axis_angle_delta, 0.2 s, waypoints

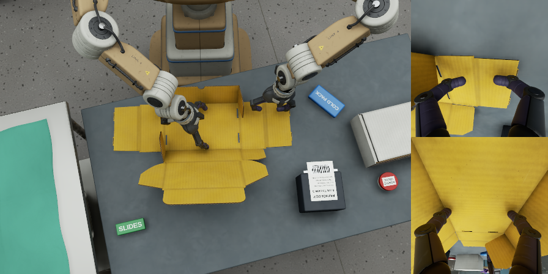R 446 9 18, 0 38 -92, -100 0 0, 109, tips 0 -62 146, 0 63 147. L 398 211 22, 11 -14 -98, 0 99 -14, 47, tips 0 32 130, 0 -31 131. Base. Camera 789 1 1280, -24 1 -97, 3 100 0

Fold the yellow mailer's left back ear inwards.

right position: -0.2 0.0 -1.0; rotation: -1.00 -0.08 0.00 0.3; gripper: 9.4; thumb: 0.0 0.1 0.0; index: 0.0 -0.6 0.2
left position: 2.6 0.0 1.0; rotation: -0.79 -0.61 -0.01 0.7; thumb: 0.0 0.0 0.0; index: 0.0 0.0 0.0
base: 0.0 0.0 0.0
